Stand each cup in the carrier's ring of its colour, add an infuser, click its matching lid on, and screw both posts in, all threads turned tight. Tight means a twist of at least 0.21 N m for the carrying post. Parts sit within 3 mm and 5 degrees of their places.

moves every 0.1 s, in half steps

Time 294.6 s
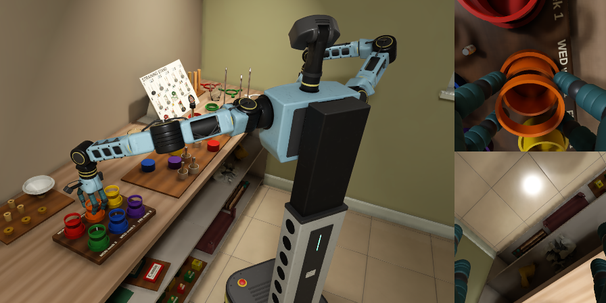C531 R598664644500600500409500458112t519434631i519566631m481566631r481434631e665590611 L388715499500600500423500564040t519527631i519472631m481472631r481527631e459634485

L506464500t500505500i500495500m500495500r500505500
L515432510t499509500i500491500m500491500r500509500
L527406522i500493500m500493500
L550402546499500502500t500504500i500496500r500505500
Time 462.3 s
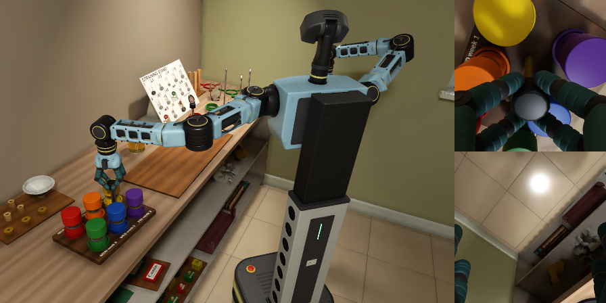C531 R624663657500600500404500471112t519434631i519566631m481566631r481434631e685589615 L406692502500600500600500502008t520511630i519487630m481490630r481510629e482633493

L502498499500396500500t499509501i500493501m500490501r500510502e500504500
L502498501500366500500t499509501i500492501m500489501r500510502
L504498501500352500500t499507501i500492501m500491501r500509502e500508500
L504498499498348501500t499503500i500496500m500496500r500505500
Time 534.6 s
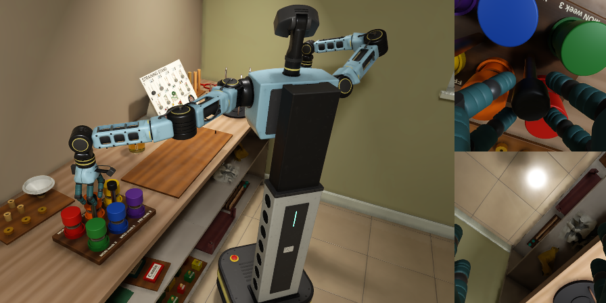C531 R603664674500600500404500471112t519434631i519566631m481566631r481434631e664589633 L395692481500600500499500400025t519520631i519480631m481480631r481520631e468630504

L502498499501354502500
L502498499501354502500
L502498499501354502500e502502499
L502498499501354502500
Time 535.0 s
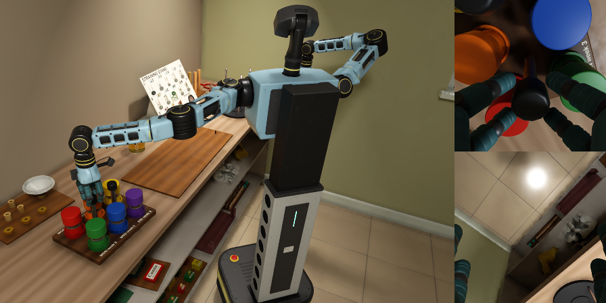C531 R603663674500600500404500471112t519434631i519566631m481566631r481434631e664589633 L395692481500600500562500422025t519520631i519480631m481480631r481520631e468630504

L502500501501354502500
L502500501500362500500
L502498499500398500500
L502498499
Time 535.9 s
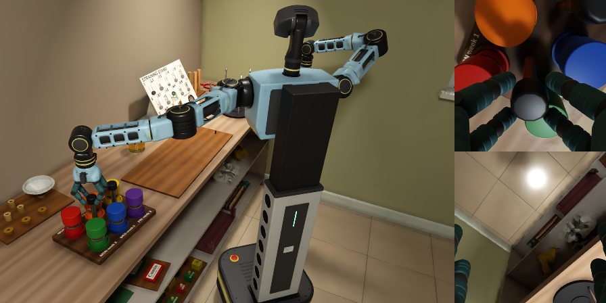C531 R603663674500600500404500471112t519434631i519566631m481566631r481434631e664589633 L395693481500600499600500504025t519520631i519480631m481480631r481520631e468630504

L502498499500506500500
L502498499500508500500t500496500i500504500m500505500r500496500
L502498501500514500500t500496500i500504500m500505500r500496500
L502498501500526500500t500496500i500504500m500505500r500496500
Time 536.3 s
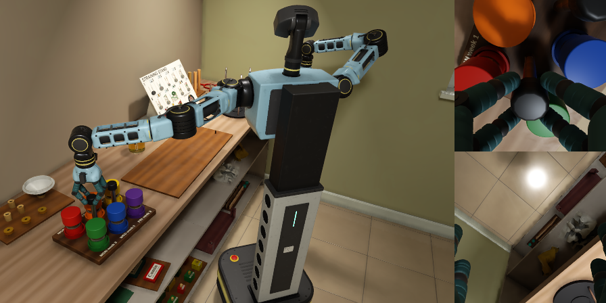C531 R603663674500600500404500471112t519434631i519566631m481566631r481434631e664589633 L395692481500600499600500501016t519516631i519484631m481484631r481516631e468630504

L502498501500544500500t500496500i500504500m500501500r500496500
L502498499500578500500t500498500i500499500r500501500e500508500
L502498499500610500500t500497498i500507497m500509496r500493497
L502500499500636500500t500493497i500515494m500517493r500485494
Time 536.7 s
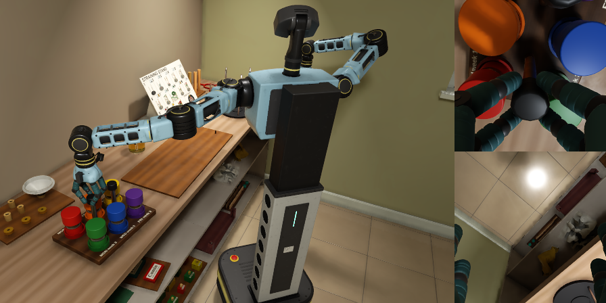C531 R603663674500600500404500471112t519434631i519566631m481566631r481434631e664589633 L395692481500600499594500466011t519512630i519486631m481487631r481514631e468630504

L502500499500646500500t499490495i500520491m500521490r500480490
L502498501499652498500t499490496r500481491
L504498501499652498500t499489496i500518492m500519491r500481491e500500500
L502498499499652498500
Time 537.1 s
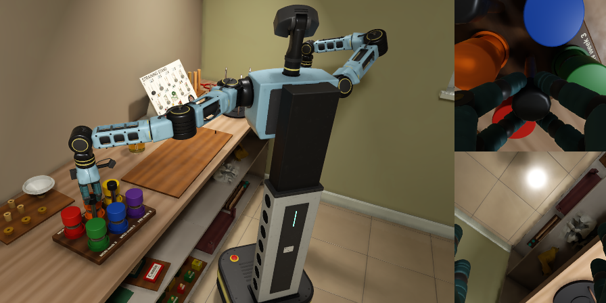C531 R603663674500600500404500471112t519434631i519566631m481566631r481434631e664589633 L395693481500600500542500409005t519510629i519489630m481490630r481511630e468630504

L502498499500652500500
L502498499500652500500
L502498499500652500500e502504499
L502498499500654500500
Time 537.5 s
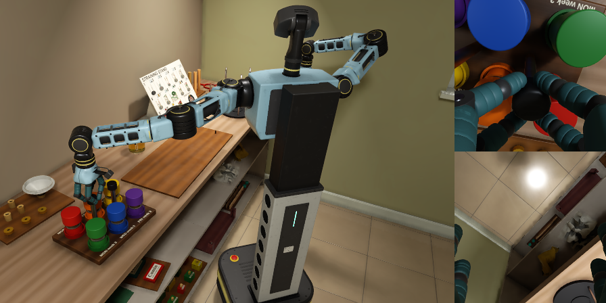C531 R603663674500600500404500471112t519434631i519566631m481566631r481434631e664589633 L395693482500600500463500407005t520510630i519489630m481491630r481511630e468630504

L502498499500654500500
L502498499500654500500
L502498499498652499500
L502498499500652500500e498502501
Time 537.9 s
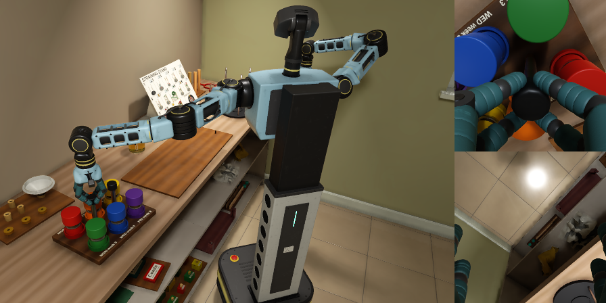C531 R603663674500600500404500471112t519434631i519566631m481566631r481434631e664590632 L395693481500600500411500455005t520510630i519489630m481491630r481511630e468630504

L502498499500652500500
L502498499500652500500
L502498499500652500500
L500498500500652500500e502502501
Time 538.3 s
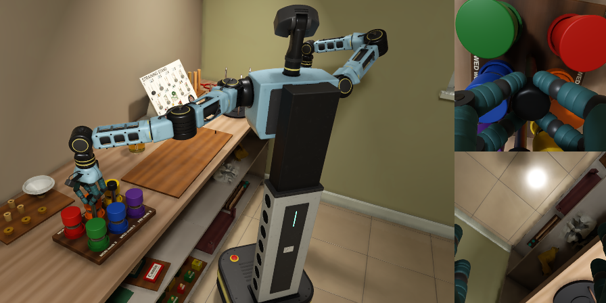C531 R603663674500600500404500471112t519434631i519566631m481566631r481434631e664589633 L395693481500600500410500544005t520510630i519489630m481491630r481511630e468630504

L500498500500652500500
L501498502500654500500
L501498502500654500500
L501498502500654500500
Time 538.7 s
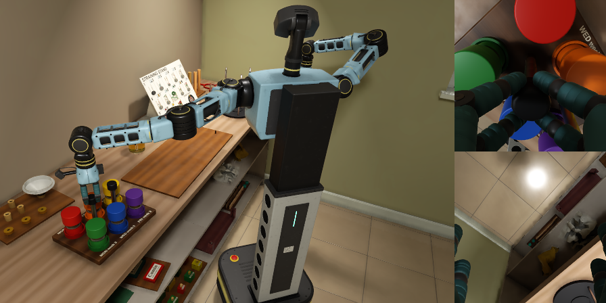C531 R603663674500600500404500471112t519434631i519566631m481566631r481434631e664589633 L395693481500600500470500596005t520510630i519489630m481491630r481511630e468630504

L501498502500652500500e500506500
L502498501500652500500
L502498501499652498500
L502498501499652498500
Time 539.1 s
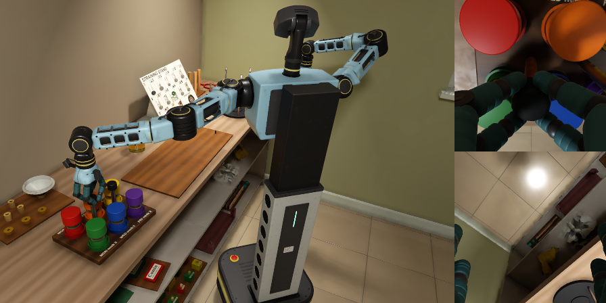C531 R603663674500600500404500471112t519434631i519566631m481566631r481434631e664589633 L395693481499600500550500587005t520510630i519489630m481491630r481511630e468631504

L502498501499646498500
L502498501500608500500
hold
L502498501500526500500
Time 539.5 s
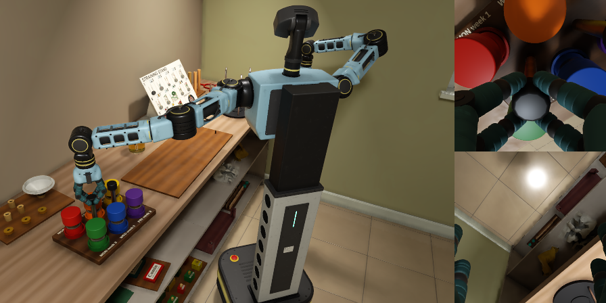C531 R603663674500600500404500471112t519434631i519566631m481566631r481434631e664590633 L395693481499600500592501540005t520510630i519489630m481490630r481511630e468630504

hold
hold
hold
L502498501500490500500i500518491
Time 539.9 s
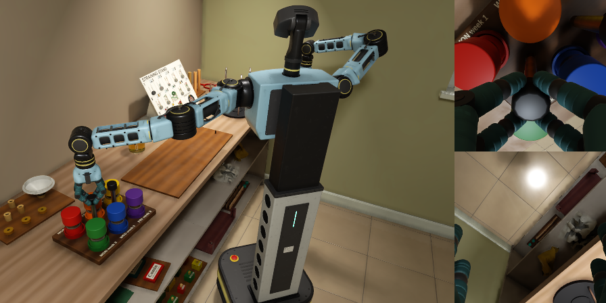C531 R603663674500600500404500471112t519434631i519566631m481566631r481434631e664590633 L395693481500600500593500537005t520510630i519489630m481491630r481511630e468630504

L503498503500474500500t499495497i500512494m500512494r500488495
L503498503500438500500t499504500i500500499m500499499r500500499e500506500
L503498503500402500500t499510501i500492501m500491501r500508501
L503498503501374502500t499510502i500491501m500490501r500510501
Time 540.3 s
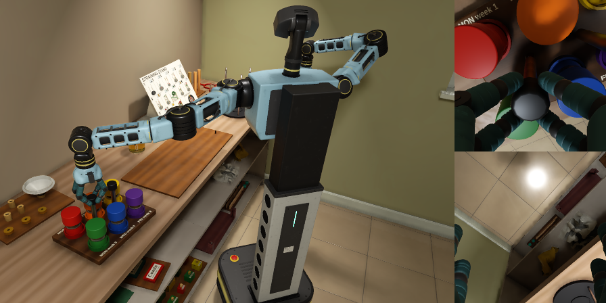C531 R603663674500600500404500471112t519434631i519566631m481566631r481434631e664590632 L395693481500600500576500565016t519516630i519485630m481486631r481515630e468630504

L502498501501360502500t499509501i500491501m500490501r500510501
L502498499498356501500t500503501i500495501m500492501r500505501
L502498499500356500500i500499500m500498500r500501500e502502501
L502498499500354500500t500499500m500501500
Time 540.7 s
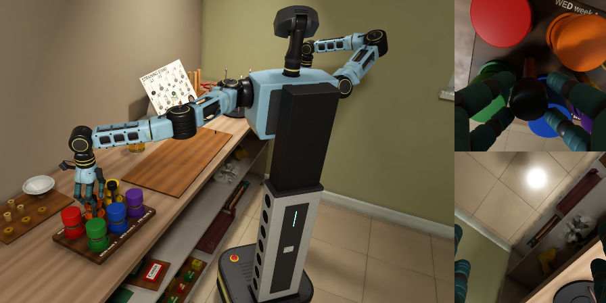C531 R603663674500600500404500471112t519434631i519566631m481566631r481434631e664590632 L395693482500600500519500598027t519522631i519479631m481478631r481521631e468630504

L502498499501354502500r500499500
L504500499499354502500
L502498499499354502500e501502498
L502498499500354500500
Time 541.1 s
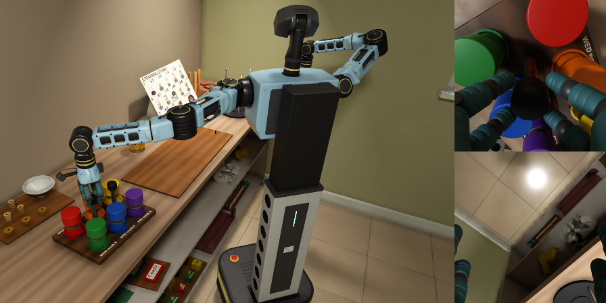C531 R603663674500600500404500471112t519434631i519566631m481566631r481434631e664589633 L395693481500600499444500583026t519521631i519479631m481479631r481520631e468630504

L502498501501356502500
L502498501500356500500
L502498499500356500500
L502498499500354500500e499504502
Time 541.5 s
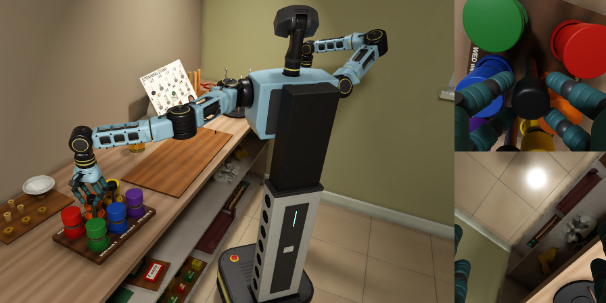C531 R603663674500600500404500471112t519434631i519566631m481566631r481434631e664589633 L395693481500600500401500510026t519521631i519479631m481479631r481520631e468630504

L502498499501354502500
L502500501501354502500
L502500499501354502500
L502498499500354500500
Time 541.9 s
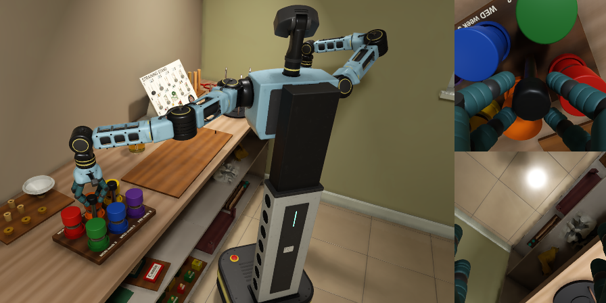C531 R603663674500600500404500471112t519434631i519566631m481566631r481434631e664589633 L395693482499600500422499437026t519521631i519479631m481479631r481520631e469630504

L502498499500354500500e501502502
L502498501500354500500
L502498501501356502500
L502498499501356502500
